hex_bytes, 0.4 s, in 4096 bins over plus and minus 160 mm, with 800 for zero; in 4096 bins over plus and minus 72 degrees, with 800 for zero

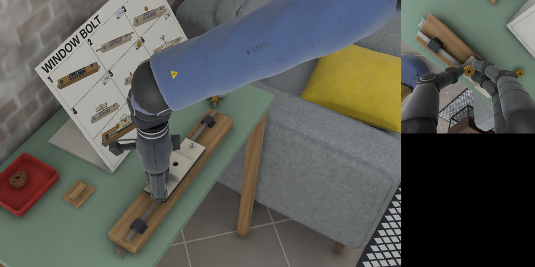R -89 924 620, -1 100 0, -12 0 99, 15, tips 0 -19 176, 15 18 178, -15 17 178. Base. Camera 992, 0 77 64, 100 0 0

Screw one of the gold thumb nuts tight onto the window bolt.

8138098007FA7FFC93FFF8008008008007EA7FE800800800800800800
